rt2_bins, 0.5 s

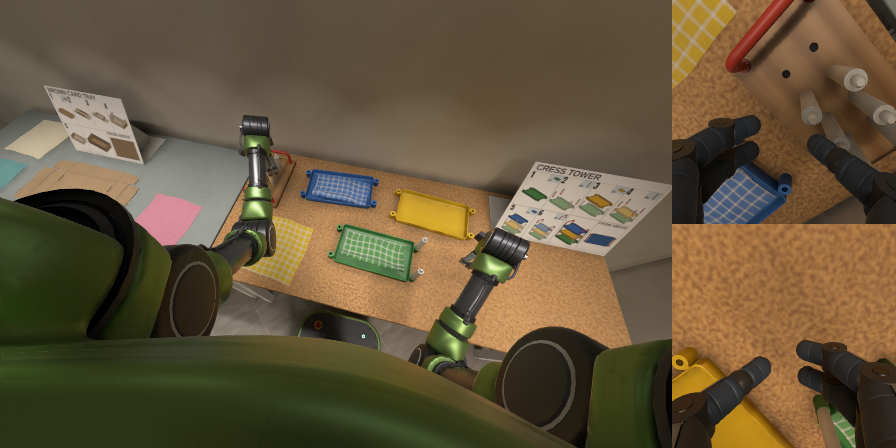R 438 -370 123, 1 0 -100, -82 57 0, 20, tips 0 -19 145, 12 18 146, -12 18 146. L 644 414 142, -7 -5 -100, 77 63 -8, 37, tips 0 27 145, 12 -26 146, -12 -27 147. Base. Camera 96 15 845, 45 10 -89, 22 -97 0

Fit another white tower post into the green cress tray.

0 128 128 128 128 128 128 215 128 128 128 128 128 128 128 128 128 134 141 110 127 128 138 180 128 128 128 128 128 128 128 128 128 128 128 128
